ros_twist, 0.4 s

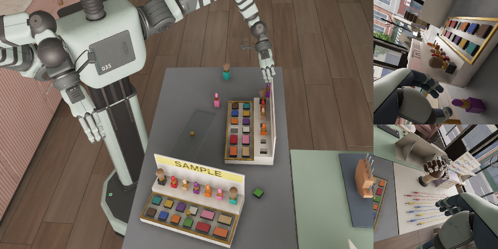R 462 -187 449, 0 0 -100, 100 0 0, 81, tips 13 -10 103, 18 89 104, 3 90 105, -11 90 102. L 288 559 97, 29 12 -95, -81 57 -17, 25, tips 12 -21 104, 20 -58 105, 6 -59 105, -8 -34 55. Base. Camera 1184 -269 1120, -62 30 -72, 52 85 -10

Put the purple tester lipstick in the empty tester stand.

right_twist: {linear: {x: 0.000, y: 0.000, z: 0.000}, angular: {x: 0.00, y: 0.00, z: 0.00}}
right_gripper: {position: 0.081}
right_thumb: {thumb_x: 0.000, thumb_y: 0.000, thumb_z: 0.000}
right_index: {index_x: 0.000, index_y: 0.000, index_z: 0.000}
right_middle: {middle_x: 0.000, middle_y: 0.000, middle_z: 0.000}
right_ring: {ring_x: 0.000, ring_y: 0.000, ring_z: 0.000}
left_twist: {linear: {x: 0.002, y: -0.001, z: -0.023}, angular: {x: -0.01, y: 0.01, z: -0.03}}
left_gripper: {position: 0.025}
left_thumb: {thumb_x: 0.000, thumb_y: 0.000, thumb_z: 0.000}
left_index: {index_x: 0.000, index_y: 0.000, index_z: 0.000}
left_middle: {middle_x: 0.000, middle_y: 0.000, middle_z: 0.000}
left_ring: {ring_x: 0.000, ring_y: 0.000, ring_z: 0.000}
cmd_vel: {linear: {x: 0.000, y: 0.000}, angular: {z: 0.000}}
